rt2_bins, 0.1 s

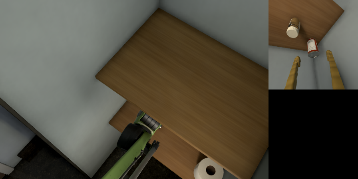R 588 578 177, 21 62 -76, -95 32 0, 96. Camera 386 121 1317, 12 41 -90, 95 -30 -1

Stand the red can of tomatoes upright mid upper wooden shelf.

0 130 133 123 128 128 128 0
